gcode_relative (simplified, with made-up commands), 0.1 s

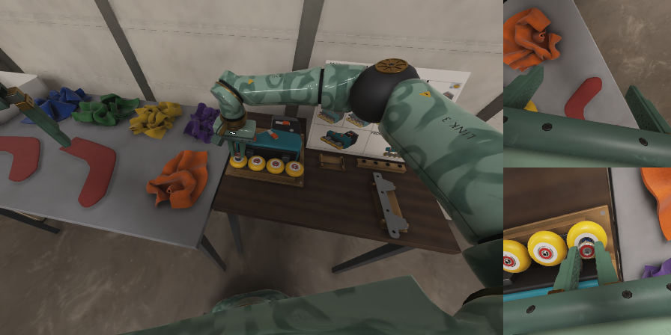R 549 -30 886, 1 -1 -100, 35 94 -1, 21. L 398 320 1108, 0 0 -100, -45 89 0, 110. Base. Camera 160 -12 1316, 60 -10 -80, -16 -99 0

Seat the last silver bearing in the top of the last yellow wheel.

T1 G91 G1 X-0.3 Y0.3 Z-2.3 A0.0 B0.0 C0.0 S0.0
